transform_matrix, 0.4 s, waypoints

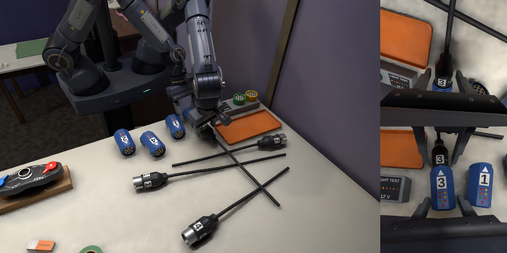R 438 101 28, 46 -1 -89, -3 -100 0, 63. L 539 98 34, -20 18 -96, -3 -98 -18, 57. Camera 1047 -342 646, -60 44 -67, 59 81 1
right matrix: 0.890 -0.028 0.456 0.438 -0.024 -1.000 -0.015 0.101 0.456 0.002 -0.890 0.028; gripper: 0.063
left matrix: 0.979 -0.033 -0.201 0.539 0.003 -0.984 0.178 0.098 -0.203 -0.175 -0.963 0.034; gripper: 0.057

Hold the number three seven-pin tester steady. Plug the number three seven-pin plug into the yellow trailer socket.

right matrix: 0.889 -0.028 0.457 0.443 -0.025 -1.000 -0.013 0.101 0.457 0.000 -0.889 0.020
left matrix: 0.979 -0.033 -0.200 0.537 0.004 -0.984 0.178 0.099 -0.202 -0.175 -0.964 0.025
